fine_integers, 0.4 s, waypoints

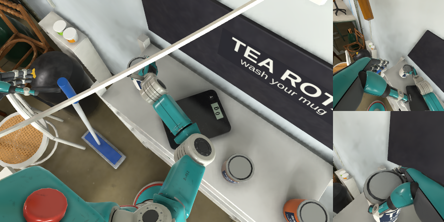R 493 -108 137, 40 63 -67, 84 -54 0, 63, tips 10 -7 80, 13 78 76, 2 77 78, -9 76 77, -19 72 65. L 326 61 430, 21 -81 -55, -80 -47 38, 63, tips 10 8 81, 14 -69 82, 3 -70 83, -8 -70 80, -19 -69 68. Camera 90 -221 839, 33 5 -94, -9 -99 -8
49314,-10801,13692,-22456,-12331,-9930,6340,1032,-731,8007,1332,7827,7598,209,7715,7843,-874,7612,7681,-1859,7245,6456,32555,6099,42959,20604,-9263,7659,6340,994,758,8135,1394,-6942,8211,262,-6974,8270,-830,-7022,8022,-1856,-6868,6759

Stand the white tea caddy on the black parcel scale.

42698,-16927,15055,-22210,-12535,-9945,6004,1176,1927,8197,1320,6725,7985,294,6574,8038,-778,6969,7875,-1852,7270,6442,32529,5914,42956,20604,-9264,7669,6340,994,758,8135,1394,-6942,8211,262,-6974,8270,-830,-7022,8022,-1856,-6868,6759
